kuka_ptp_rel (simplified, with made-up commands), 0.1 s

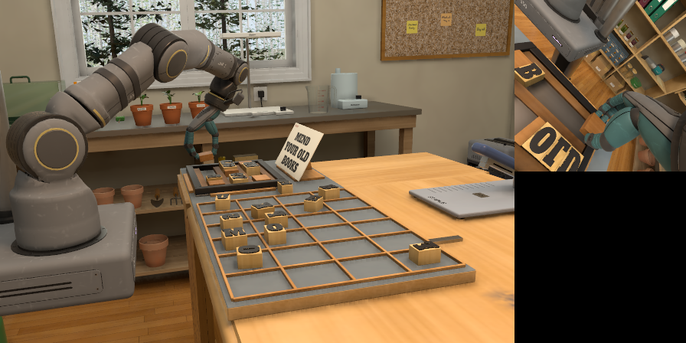R joints -26 52 37 59 -4 93 -125, 351 357 72, 13 1 -99, -99 0 -13, 29, tips 13 19 104, 18 60 105, 3 61 105. Torso joints 533. Base. Camera 224 -803 297, 21 95 -23, 97 -23 -4

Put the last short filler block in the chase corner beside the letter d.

PTP_REL {A1 0.06, A2 -0.13, A3 0.03, A4 0.18, A5 0.04, A6 -0.05, A7 0.02}
GRIP(14.7)
